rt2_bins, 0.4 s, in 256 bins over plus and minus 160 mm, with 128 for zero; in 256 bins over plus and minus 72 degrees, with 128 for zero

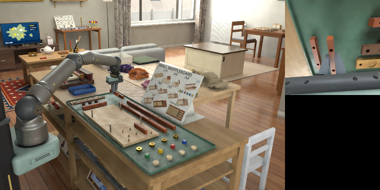R 748 145 60, 5 15 -99, -96 29 -1, 12. Base. Camera -559 -1156 693, 73 59 -34, 63 -78 0

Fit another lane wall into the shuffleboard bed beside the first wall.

0 89 75 155 128 128 128 255 128 128 128
